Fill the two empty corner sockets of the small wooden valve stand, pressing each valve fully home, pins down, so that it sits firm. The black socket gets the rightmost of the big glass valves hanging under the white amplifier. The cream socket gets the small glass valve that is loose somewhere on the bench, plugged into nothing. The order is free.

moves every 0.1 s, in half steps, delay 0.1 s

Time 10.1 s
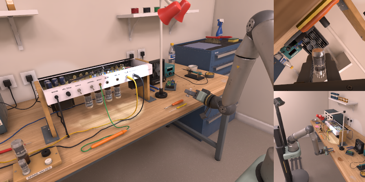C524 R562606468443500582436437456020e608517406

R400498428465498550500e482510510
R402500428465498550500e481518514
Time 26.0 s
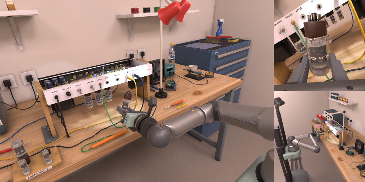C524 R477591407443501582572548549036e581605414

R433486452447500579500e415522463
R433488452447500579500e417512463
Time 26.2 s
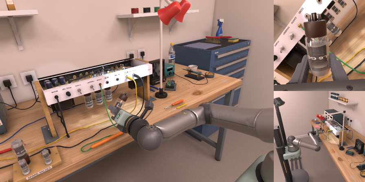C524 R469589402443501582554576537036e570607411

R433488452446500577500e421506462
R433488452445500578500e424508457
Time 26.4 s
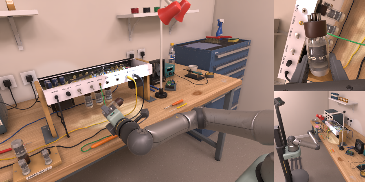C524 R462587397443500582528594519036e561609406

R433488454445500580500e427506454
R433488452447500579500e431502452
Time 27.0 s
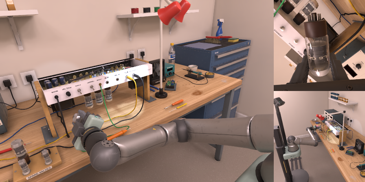C524 R439583381444500583444573461036e537612389

R425490460452500569500e443492438
R415492470460498559500e444472448
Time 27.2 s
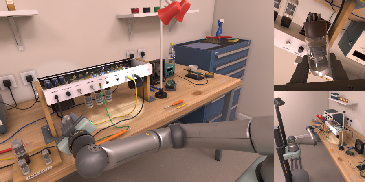C524 R432582376444500583426545450036e531612382

R407496485471498542500e448462453
R406498502482498529500
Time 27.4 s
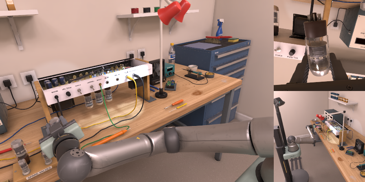C524 R422581373444500583419518445036e524609376

R422502518488498516500
R444502530494498508500
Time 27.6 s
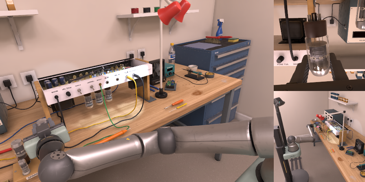C524 R414581372444500583418507444036e519605370

R465500530
R482500524
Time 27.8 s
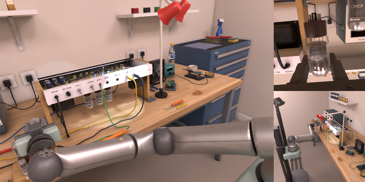C524 R405582375443500582418500443036e517603367

R493500513
hold
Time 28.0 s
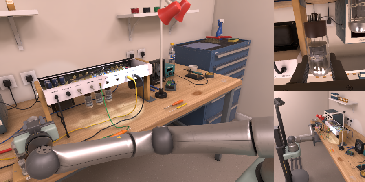C524 R403582378443500582418500443036e516602367

hold
R500512500
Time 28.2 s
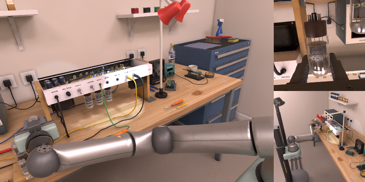C524 R403582378443500582418500443036e516602368

R500526500
R500542500
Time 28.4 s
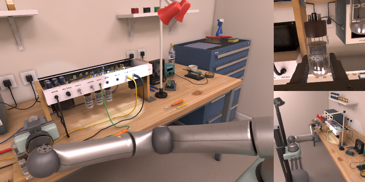C524 R403583378443500582418500443036e517603368

R500550500
R500546500
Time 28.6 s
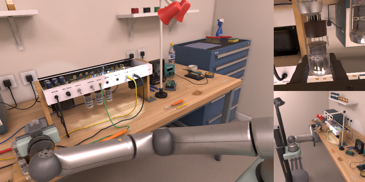C524 R403587378443500582418500443036e517605367

R500534500
R500520500
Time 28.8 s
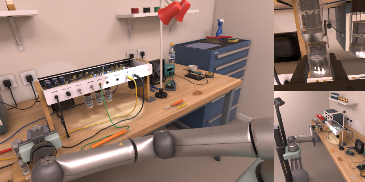C524 R403593378443500582418500443036e518607367

R500512500
R502506499
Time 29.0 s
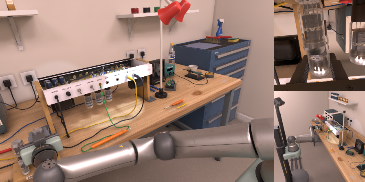C524 R403595378443500582418500443036e518608366

R500504500
R499502503
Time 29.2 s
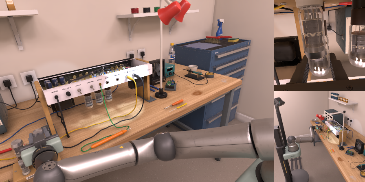C524 R403596378443500582418500443036e519608366

R497502503
R496502501
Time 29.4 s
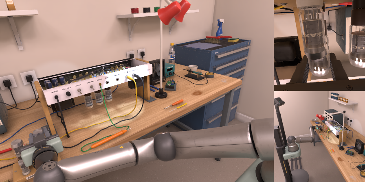C524 R403596378443500582418500443036e519608366

R497502499
R499502496
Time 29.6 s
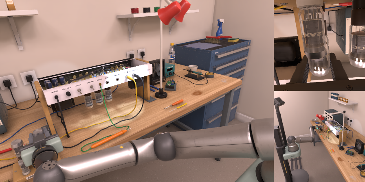C524 R403596378443501582418501443036e518608366

R501504496
R504502499
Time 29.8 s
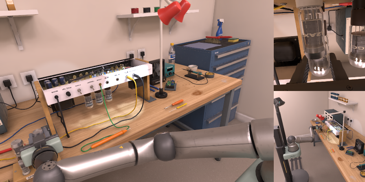C524 R403596378443500582418501443036e518608366

R504502501
R503502503
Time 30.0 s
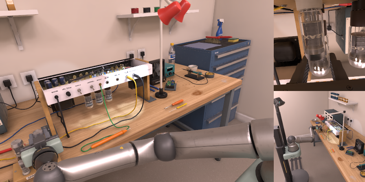C524 R403596378443500582418500443036e519609366

R502502506499502498500
R497502505
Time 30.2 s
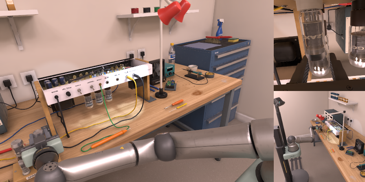C524 R403596378443499582418499443036e519609366

hold
R499504503
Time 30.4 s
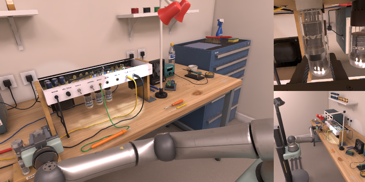C524 R403596378443500582418500443036e518609366

R500508500
R500512500
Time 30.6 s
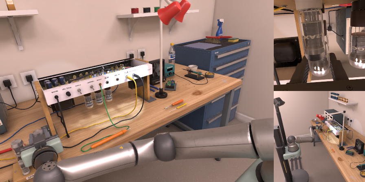C524 R403596378443500582418500443036e518609366

R501514502
R499514503
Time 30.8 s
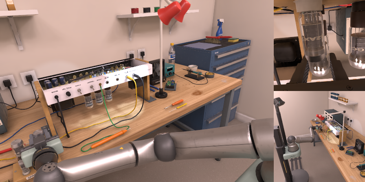C524 R403597378443499582418500443036e519609366

hold
hold
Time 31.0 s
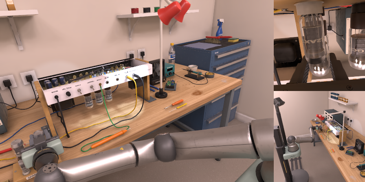C524 R403597378443499582418500443036e519609366

R499518503
R499524503
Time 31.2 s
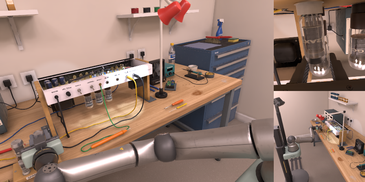C524 R403597378443499582418500443036e519609366

R499530503
R499534503
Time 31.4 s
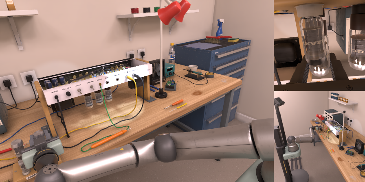C524 R403597378443498582418499443036e519609366

hold
R499526503
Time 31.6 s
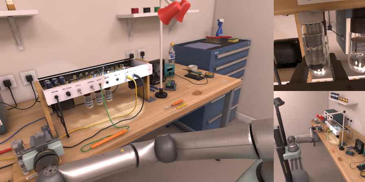C524 R403599378443498582418499443036e519610365

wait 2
R499520503
R499512503
R499506503
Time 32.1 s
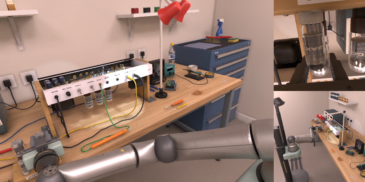C524 R403599378443498582418499443036e519610366

R499498503
hold
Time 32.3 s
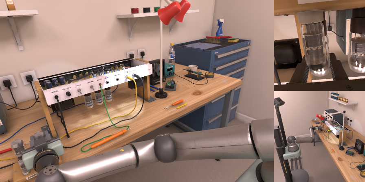C524 R403599378443499582418500443036e519610366

hold
hold
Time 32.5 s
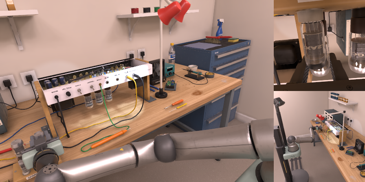C524 R403599378443500582418500443036e519610366

R500498500500500500516
R500500500
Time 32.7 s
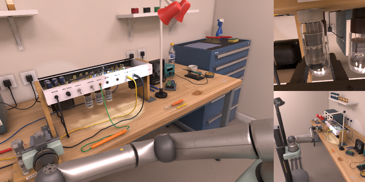C524 R403599378443500582418500443038e519610366

hold
R501504497
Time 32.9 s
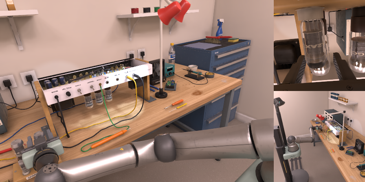C524 R403598378443500582418500443052e519609366

R506500492
R513498481
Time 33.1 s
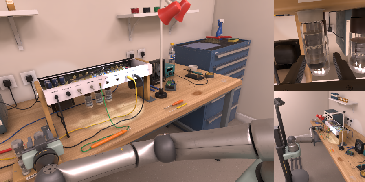C524 R403599378443500582418500443052e519610366

R525492465e502492512
R535488450500500500506e502490512
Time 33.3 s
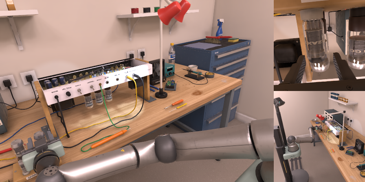C524 R405598375443500582418500443052e519610366

R544480438e503500503
R549478428500500500511e500506494
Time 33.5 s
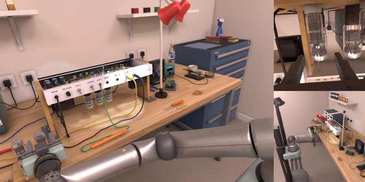C524 R409596369443500582418500443058e519609367

R552472425
R552468425500502500503
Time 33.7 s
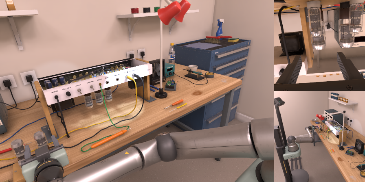C524 R415594361443500582418500443067e520610367

R540474441
R526482463
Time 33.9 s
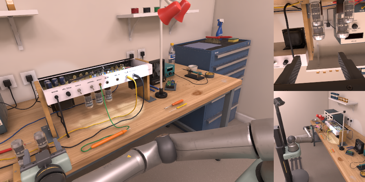C524 R420590353443500582418500443070e519610365

R514492483
R503498495500500500500
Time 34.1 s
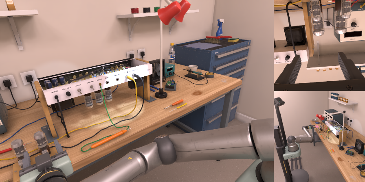C524 R423589350443500582418500443070e518610364

hold
R500500500
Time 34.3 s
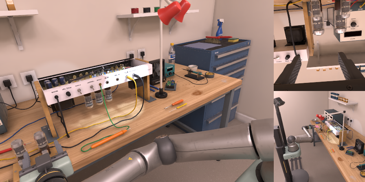C524 R423589350443500582418500443070e518610364

hold
hold
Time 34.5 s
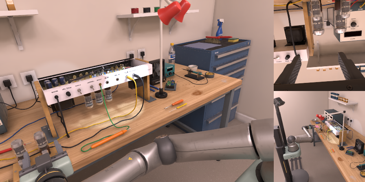C524 R423589350443500582418500443070e518610364

hold
hold
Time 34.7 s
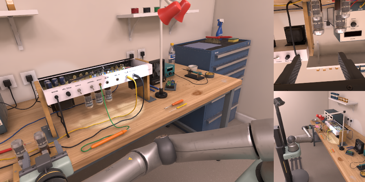C524 R423589350443500582418500443070e518610364

hold
hold
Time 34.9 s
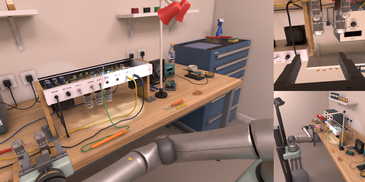C524 R423589350443500582418500443070e518610364

hold
hold
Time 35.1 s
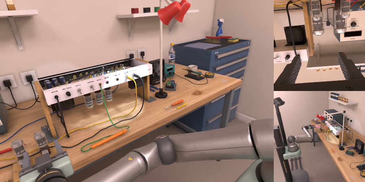C524 R423589350443500582418500443070e518610364

done
